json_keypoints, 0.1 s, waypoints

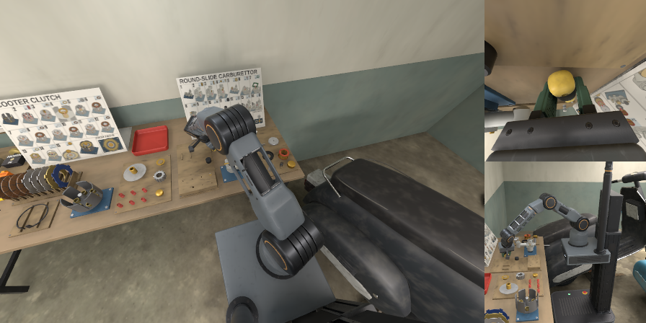R 594 97 18, 15 -44 -88, 95 31 1, 33. Base. Head -17 54. Camera 10 145 650, 57 -17 -80, -29 -96 0
{"arm": {"points": [575.4, 150.5, 124.1, 568.8, 89.1, 17.8, 619.0, 105.6, 18.4]}, "base": [0.0, 0.0, 0.000], "head": [-0.295, 0.935]}

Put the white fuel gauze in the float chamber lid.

{"arm": {"points": [575.1, 149.8, 119.9, 584.2, 93.4, 13.9, 603.2, 99.6, 14.1]}, "head": [-0.288, 0.934]}
